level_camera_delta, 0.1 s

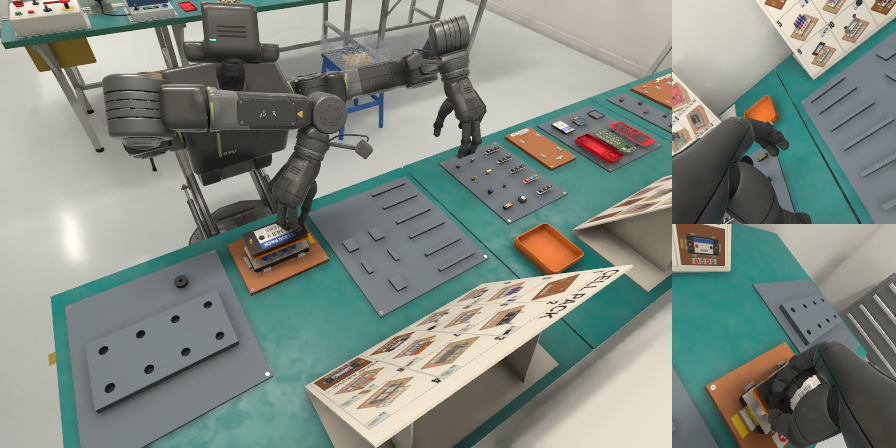R -50 558 498, 0 100 0, -55 0 -83, 17, tips 14 31 124, 23 61 125, 6 64 125, -10 43 56, -22 42 51. L 292 492 700, -1 100 0, -51 0 86, 74, tips 15 -2 124, 24 -91 126, 7 -91 125, -10 -40 66, -21 -39 59. Base. Camera 639, 4 75 66, 100 -5 0

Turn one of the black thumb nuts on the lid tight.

R500500500500509500485t508522492i499493498m499489496r500499500l500500500 L500500500500500500499t500500500i500500500m500501500l500500500 B500500500
